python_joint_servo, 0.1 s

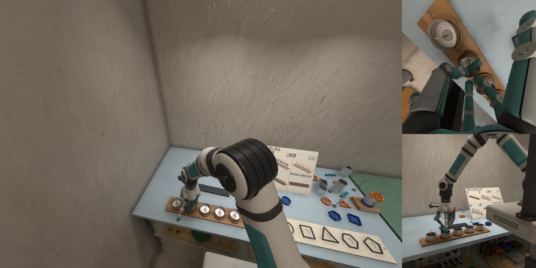R joints -43 33 113 4 36 130, 407 340 930, -4 2 -100, 0 -100 -2, 18, tips 0 -17 145, 112 -36 130, 10 13 146, -10 14 146, -112 -36 130. Torso joints 748. Base. Camera 28 207 1709, 79 15 -59, 19 -98 0
arm.servo_j([-0.750, 0.567, 1.965, 0.077, 0.623, 2.261])
arm.gripper.move(0.018)
arm.move_thumb(0.000, -0.017, 0.145)
arm.move_index(0.112, -0.036, 0.130)
arm.move_middle(0.010, 0.013, 0.146)
arm.move_ring(-0.010, 0.014, 0.146)
arm.move_little(-0.112, -0.036, 0.130)
torso.move(0.748)
base.move(0.000, 0.000, 0.000)

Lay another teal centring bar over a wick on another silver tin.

arm.servo_j([-0.757, 0.463, 1.979, 0.018, 0.694, 2.291])
arm.gripper.move(0.015)
arm.move_thumb(0.000, -0.016, 0.145)
arm.move_index(0.113, -0.036, 0.130)
arm.move_middle(0.009, 0.013, 0.146)
arm.move_ring(-0.009, 0.013, 0.147)
arm.move_little(-0.112, -0.036, 0.129)
